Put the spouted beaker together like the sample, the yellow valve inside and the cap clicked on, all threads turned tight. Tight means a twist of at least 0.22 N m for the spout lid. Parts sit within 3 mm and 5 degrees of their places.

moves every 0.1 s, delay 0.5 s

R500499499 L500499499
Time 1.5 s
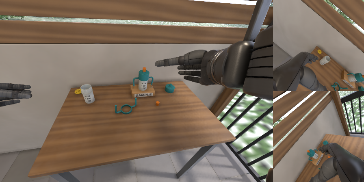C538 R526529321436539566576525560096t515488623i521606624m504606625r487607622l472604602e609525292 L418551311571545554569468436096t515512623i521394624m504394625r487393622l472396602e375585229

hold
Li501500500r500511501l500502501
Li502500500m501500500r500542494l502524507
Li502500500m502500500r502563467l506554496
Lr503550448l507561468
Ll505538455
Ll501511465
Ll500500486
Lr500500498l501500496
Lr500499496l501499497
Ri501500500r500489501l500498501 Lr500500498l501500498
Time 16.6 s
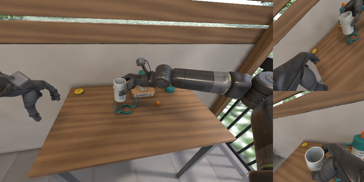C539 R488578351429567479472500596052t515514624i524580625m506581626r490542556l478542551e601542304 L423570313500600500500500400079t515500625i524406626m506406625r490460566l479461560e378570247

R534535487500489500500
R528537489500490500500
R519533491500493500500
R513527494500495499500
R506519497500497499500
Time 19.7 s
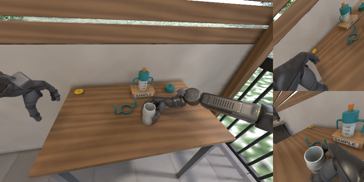C538 R520605338439567457443500582074t516503624i524591625m506592625r490541560l479540554e619558286 L423570314500600500500500400077t515500625i524407626m506407625r490460566l479461560e378570247

R508483505l500500502e502493497 L516505509e503492509
R513474508500500501500 L526507515e510495518
R515468511499501503500 L536510522
R515468511498502506500l501499501 L543513527
R512472510497503510500 L548516530
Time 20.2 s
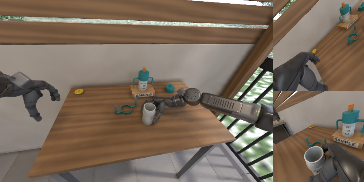C538 R520604338439567457443500582078t516500624i524593625m506593625r490540565l479540558e619558286 L424570314500600500500500400077t515500625i524407626m506407625r490460566l479461560e378569247

R508479507496504514500 L550516530
R503485505495505517500 L549515529
R501488504494505518500 L548515530
R500490504494505518500 L545514528
R499492504494503516500t499500500e499518499 L540513524
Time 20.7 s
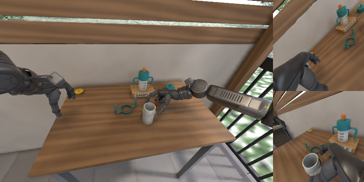C539 R526592343435563458444498583078t516500624i524593625m506593625r490540566l479539560e621555283 L439575324500600500500500400077t515500625i524407626m506407625r490460566l479461560e388569260

R499492504494503514500e498527498 L536511521501500499500
R499492504492502513500e496534498 L536512522
R499490504490501515500e494535498 L542513526
R499489505488501515500e492533500 L543514527
R499488506486500514500e491527502 L541512525
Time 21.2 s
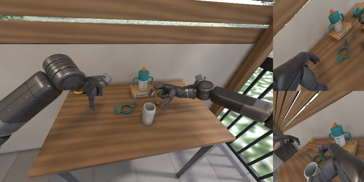C539 R527584346418539459452491587078t516500624i524593625m506593625r490540566l479539560e622559281 L462583338499600499500499400077t515500625i524407626m506407625r490460566l479461560e405570274

R499487506484499512500e491521504 L531510519
R497486506482498510500e491516506 L522506513e522493508
R497487506481497506500e492511506 L511503507e510492504
R497487505481497504500e492507507
R498487505480497502500e494504506 L500499499
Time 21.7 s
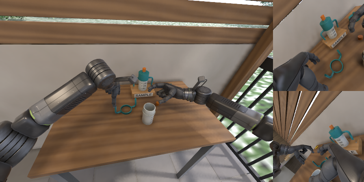C539 R527580348411512457456495590078t515500624i524593625m506593625r490540566l479539560e619574281 L481590350500600500500500400077t515500625i524407626m506407625r490460566l479461560e423570282

R498488504480497500500e495502506
R498488504480497499500e495500507
R498488504480498497500e496499506
R499489504481498497500e496499506
R499490503483499497500e496500506
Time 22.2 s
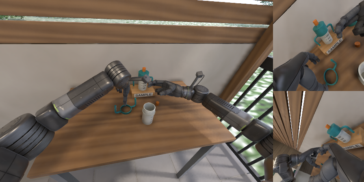C539 R526573352412487454452516587078t515500624i524593625m506593625r490540566l479539560e616579283 L489592355500600500500500400077t515500625i524407626m506407625r490460566l479461560e428567284

R499492502487499497500e496501505
R499494500491499498500e496502503
R499496500495499499500e497502502
R499498499
hold
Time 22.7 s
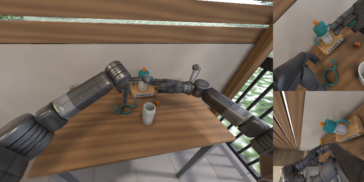C539 R526568354413475457450544575078t515500624i524593625m506593625r490540566l479539560e614579286 L489592355500600500500500400077t515500625i524407626m506407625r490460566l479461560e428567284

hold
hold
hold
hold
R499498498 L498499498
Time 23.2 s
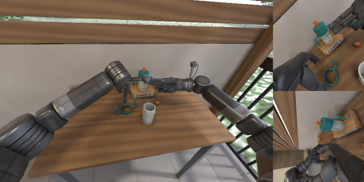C539 R525566355413472459450553568078t515500624i524593625m506593625r490540566l479539560e613579287 L489592355500600500500500400077t515500625i524407626m506407625r490460566l479461560e428567284

hold
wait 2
L500503500t500501500i500499500m501498500
L500510501
L500520501500499500500m500499500
L500528501
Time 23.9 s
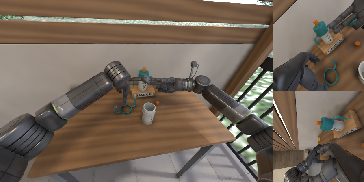C539 R525566355413472459450553569078t515500624i524593625m506593625r490540566l479539560e613579287 L489592355500600500500500400077t515500625i524407626m506407625r490460566l479461560e428567284

L500533501
L500535500
L500532499
L499525499
L499517499
L499510499
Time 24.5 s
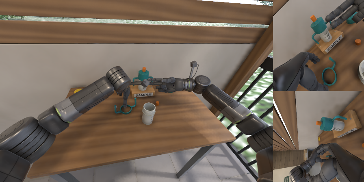C539 R525566355413472459450553569078t515500624i524593625m506593625r490540566l479539560e613579287 L489601356500600500501500400080t515501625i524406626m506406625r490460566l479461560e429573283

hold
L499500499
L499499499
hold
hold
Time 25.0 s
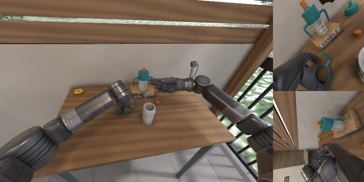C539 R525566355413472459450553569078t515500624i524593625m506593625r490540566l479539560e613579287 L489614356500600500501500400080t515501625i524406626m506406625r490460566l479461560e429579281

L500500499
L500502499
L500504498e501498501
L499499499e501500500
hold
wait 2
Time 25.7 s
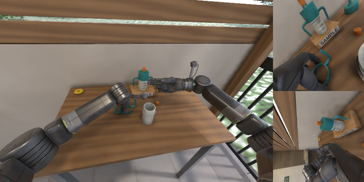C539 R525566355413472459450553569078t515500624i524593625m506593625r490540566l479539560e613579287 L489615356500600500501500400080t515501625i524406626m506406625r490460566l479461560e429580280

hold
hold
Lt500502500
Rt500499500i500501500m500501500 Lt500496500i500505500m500506500
Lt500490500i500511500m500512500
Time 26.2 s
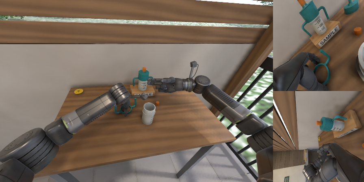C539 R525566355413472459450553569078t515500624i524593625m506593625r490540566l479539560e613579287 L489615356500600500500500400080t515501625i524406626m506406625r490460566l479461560e429580280

Li500511500m500512500
Lt500491499i500504499m500505500
Lt500502500i500499500m501500500
Lt500496500i500502500m500503500r500500499l500500499
Lt500490500i499507500m500506499r500500497l501500497
Lt501484500i499508500m500508499
L500495498r500500497l501499497
L500488498t501484499i500509500m500509499r500500497l501500497
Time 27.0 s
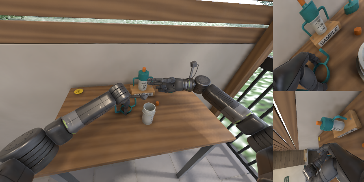C539 R525566355413472459450553569080t515499624i524594625m506594625r490540566l479539560e613579287 L489615356500600500501500400063t515494624i524415625m506415625r490460566l479461560e429580280

L500479498501500499500r500500497l500500498
L499471497502500497500r500500497l500500498
L499466495504499493500i499508499r500500497l500500498
L498463493507498490500
L498465490509497487500t501483499r499499498l500499498
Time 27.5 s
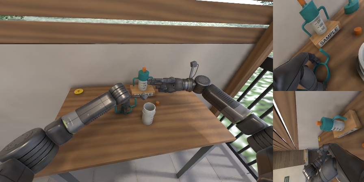C539 R525566355413472459450553569080t515499624i524594625m506594625r490540566l479539560e613579287 L489615356500600500501500400061t515493625i524416626m506416625r490460563l479460556e429579281

L497469489511497484500
L498472488511497482500e478513488
L498473488511497481500r500499499l500499499e480514487
L499472488511498481500
L499473488511498481500
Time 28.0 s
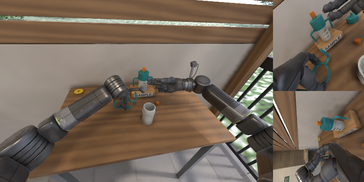C539 R525566355413472459450553569080t515499624i524594625m506594625r490540566l479539560e613579287 L489599354512599509503508400061t515493625i524417625m506417625r490460558l479460553e423578280

L499473488511499481500r500499499
L498473488510499481500
R498498498 L498472488510500481500
R497498498 L498473488510501481500
R491496495e496507501 L499472488511502481500
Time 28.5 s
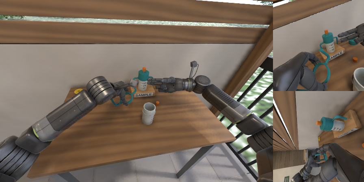C539 R525566355413472459450553569080t515499624i524594625m506594625r490540566l479539560e613579287 L490587350537589525512523403061t515493625i524417625m506417625r490459557l478459551e414585273

R484494491e495508502 L499473489510503481500
R476491487 L499472489510504481500
R471489485 L499472489510504481500e499516487
R472489486 L499473489509505482500
R479491489 L500476490508505484500
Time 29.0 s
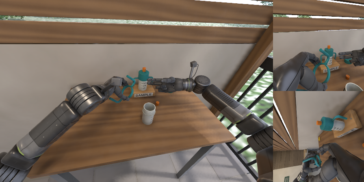C539 R525566355413472459450553569080t515499624i524594625m506594625r490540566l479539560e613580287 L490573346562568539521533408061t515493625i524417625m506417625r490458556l478459551e410594266

R487495493 L500481492506504487500
L500486494505503491500
L500491496503502495500
hold
hold
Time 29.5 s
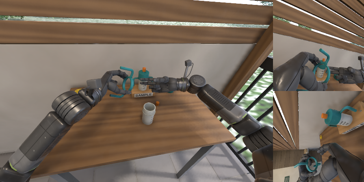C539 R514562350413472459450553569080t515499624i524594625m506594625r490540566l479539560e611581289 L491559341582539542526540412061t515493625i524417625m506417625r490458556l478459551e410602261

L499499499
hold
R499498498
R495497497
R490495494
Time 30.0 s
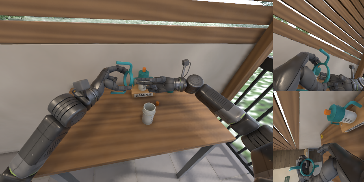C539 R512561349413472459450553569080t515499624i524594625m506594625r490540566l479539560e611581289 L491554339587528541527542414061t515493625i524417625m506417625r490458556l478459551e411604259

R482493491501500499500
R476490488
R472489486
R472489485
R476492488
R482494490
R488495493
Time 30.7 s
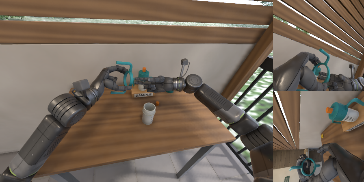C539 R507560347413473459451553569080t515499624i524594625m506594625r490540566l479539560e609581291 L491554339587528541527542414061t515493625i524417625m506417625r490458556l478459551e411604259

R493496495
hold
hold
R499499499
hold
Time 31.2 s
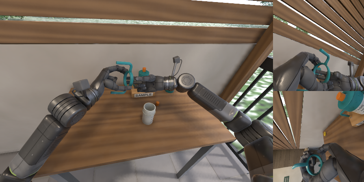C539 R496556341413473459451553569080t515499624i524594625m506594625r490540566l479539560e607580294 L491554339587528541527542414061t515493625i524417625m506417625r490458556l478459551e411604259

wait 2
Rt500504500i500496500m500497500
Rt500509500i500490500m500491500
Rt500512500i500487500m500488500
Rt500502500i500499500m500499500
Rt500506500i500498500m500499499r500500499l500500499
Rt501512500i499495500m500496499r500500497l500500497
Rt501516499i499492500m500493499l501500497
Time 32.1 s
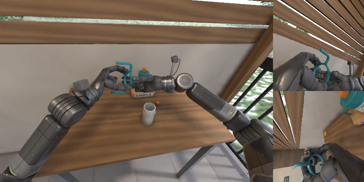C539 R495556341413473459451553569076t515501624i524592625m506592625r490540566l479539560e606580294 L491554339587528541527542414061t515493625i524417625m506417625r490458556l478459551e411604259

Rr500500497
Rt501516499i499490500m500491500r500500497l501501497
Rm500491499r500500497
Rr500500497l500500498
Rr500500497l500500498 Lt502484499i500507500r500499500
Lt501492500i500503500m500504500
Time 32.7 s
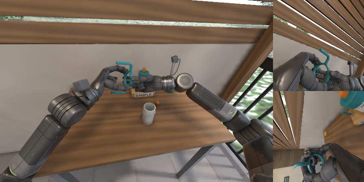C539 R495556341413473459451553569061t515509624i524585625m506586625r490540563l479539557e606580294 L491554339587528541527542414061t515493625i524417625m506417625r490458556l478459551e411604259

Lt499500500i499500500m500499500r500501500
Rt500517498r500501498l500501498 Lt499501500i500499500r500501500
Lt500501500i500498500m500498500
Lt500502500i500498500m500498500
Rr499501499l500501499 Lt500503500i500497500m500497500
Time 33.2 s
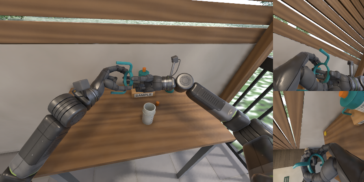C539 R495556341413473459451553569061t515509625i524584626m506585625r490540559l479540553e606580294 L491554339587528541527542414061t516493625i524417625m506417625r490458556l478459551e411604259

Lt500508500i500491500m500491500r500501502l500501503
Lt500505500r500501506
Rt501517499r500502499 Lt500501500r500501505l501503504
Ll501501505
R502499500 L496498497r500500502
R507500502501500499500 L491496495r500500502
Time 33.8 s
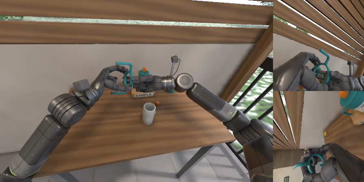C539 R495556341413473459451553569061t514509624i524584626m506585625r490541556l478541551e606580294 L491554339587528541527542414073t515499625i524411626m506412625r490459557l478459552e411604259

R512500504502500498500 L481493490r500500502l500500502
R515499505504499496500 L471491486r500500502
R514495505507499493500 L462492486499499500500r500500502
R512490504510498491500 L456495490497497500500
R509486501513497489500 L454504500495494501500e471490481
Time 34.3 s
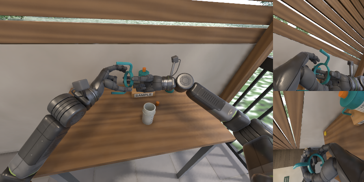C539 R496556341413473459451553569061t514509624i524584626m506585625r490543556l478541551e607580294 L490554339587528541527542414079t515501625i524406625m506406625r490460563l479461558e410603259

R507485499514496487500 L455513511493491502500e478492484
R506485498515496486500 L457521521491488502500e486496489
R506486498515496486500 L459525526490487502500
R507490497515497486500 L460528528489486502500
R508494496515496486500 L460529529489485502500
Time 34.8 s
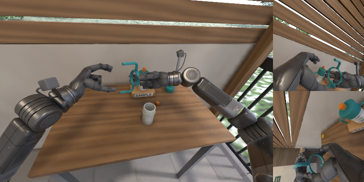C539 R503554344412489454455550574061t514509624i524584626m506585625r490543556l478541551e608575294 L473552335585530543531539413079t515501625i524406625m506406625r490460565l479461560e397600251

R509498495515496486500e503484501 L460529530489485502500
R510501494515496486500e503486500 L460528530489486502500
R510503494515496486500 L459528530489486502500
R509504494515496486500 L460528529489486502500
R509505495515496486500 L460529530489485502500
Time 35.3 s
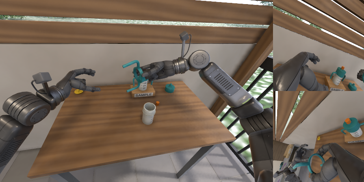C539 R506550343416521450461540583061t514509624i524584626m506585625r490543556l478541551e608567297 L453565348573541554548527416079t515501625i524406625m506406625r490460565l479461560e393599248

R508505495515497486500 L461528530489485502500e506491515
R508506495515497486500 L460528530489486503500
R507506494515496487500 L461528530489486503500
R507507494515496486500 L460528530489486503500
R506508495515496486500 L461528531489485502500
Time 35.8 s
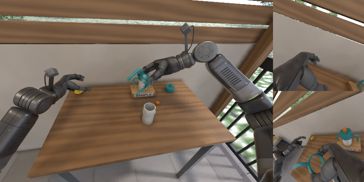C539 R512553341428551454463528589061t514509624i524584626m506585625r490543556l478541551e609562297 L433580363559553561565513426079t515501625i524406625m506406625r490460565l479461560e395597251

R506508495515496486500 L462526529490486502500
R504509495515496486500 L466523525491488502500
R503509495515496486500 L474517519493491502500
R502511495515496486500 L482511514495493501500
R501511495515496487500 L490506508
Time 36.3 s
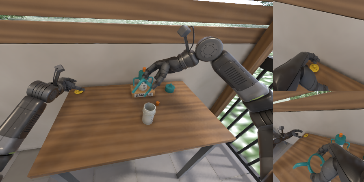C539 R516558339445576466463514592061t514509624i524584626m506585625r490543556l478541551e610559297 L414594378542567561581504441079t515501625i524406625m506406625r490460565l479461560e400592261

R500511495515497487500 L495502502499498501500
R500511495515497486500 L498500499500499501500
R500512495514497486500
R500514496514496486500
R500516496513496487500
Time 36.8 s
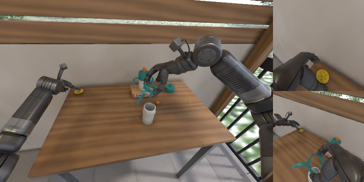C539 R519565338468594486458499591061t514509624i524584626m506585625r490543556l478541551e610558297 L402603388532574559588499453079t515501625i524406625m506406625r490460565l479461560e407585269

R500519496511497489500
R500524496509498492500e501504498
R500527497506499495500
R500529498
R500524499
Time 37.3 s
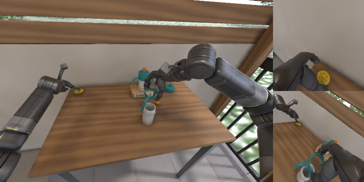C539 R520571338488599505452489587061t514509624i524584626m506585625r490543556l478541551e608558298 L402603388531575559588500453079t515501625i524406625m506406625r490460565l479461560e407585270

R500518499
R499509499
hold
hold
hold
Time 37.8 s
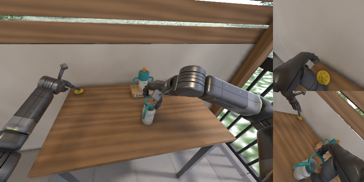C539 R520584337496599514449486585061t514509624i524584626m506585625r490543556l478541551e610561296 L402603388531575559588500453079t515501625i524406625m506406625r490460565l479461560e407585270

hold
R500499499 Lt500502500i499498500m499507499
Lt500505500i496494500m499527490
Lt500509499i493491499m499545468
Lt500509498i493492498m500539455
Lm501520466
hold
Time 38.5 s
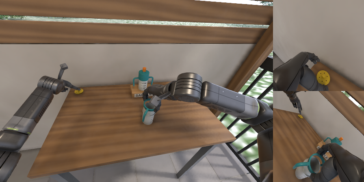C539 R520587337496599514449486585061t514509624i524584626m506585625r490543556l478541551e610562296 L402603388531575559588500453079t515501625i524406625m506406625r490460565l479461560e407585270

Li499499500m501502493
Lm500501495
hold
hold
R499499498 Lt500491502i500503501
